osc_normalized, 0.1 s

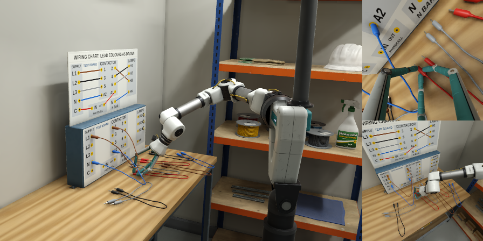R 623 -326 861, 57 5 -82, -82 -7 -58, 14, tips 0 -21 199, 10 0 196, -10 0 196. Base. Camera 270 1229 1525, 10 -97 -24, -99 -11 5

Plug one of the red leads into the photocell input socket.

[0.000, 0.000, 0.000, 0.000, 0.000, 0.000, 1.00, 0.000, -0.008, 0.007, 0.000, 0.000, 0.000, 0.000, 0.001, 0.007, 0.000, 0.000, 0.000]
